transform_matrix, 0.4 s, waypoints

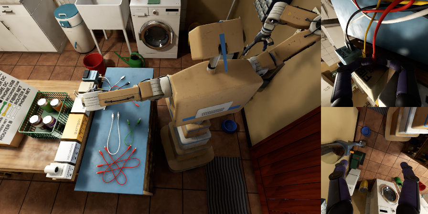R 227 -440 265, 0 0 -100, 0 100 0, 126, tips 0 -74 146, 0 74 147. L 350 670 45, 70 0 -71, -69 24 -68, 6, tips 0 11 129, 0 -11 130. Base. Camera -453 344 1077, 47 -9 -88, -24 -97 -3
right matrix: -1.000 0.000 -0.001 0.227 0.000 1.000 0.004 -0.440 0.001 0.004 -1.000 0.265; gripper: 0.126; thumb: 0.000 -0.074 0.146; index: 0.000 0.074 0.147
left matrix: -0.172 -0.691 0.703 0.350 -0.970 0.241 0.000 0.670 -0.169 -0.682 -0.712 0.045; gripper: 0.006; thumb: 0.000 0.011 0.129; index: 0.000 -0.011 0.130
base: 0.000 0.000 0.000

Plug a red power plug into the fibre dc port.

right matrix: -1.000 0.001 -0.001 0.227 0.001 1.000 0.002 -0.439 0.001 0.002 -1.000 0.265
left matrix: -0.167 -0.690 0.704 0.349 -0.970 0.243 0.007 0.672 -0.176 -0.682 -0.710 0.048; gripper: 0.007; thumb: 0.000 0.014 0.129; index: 0.000 -0.013 0.130
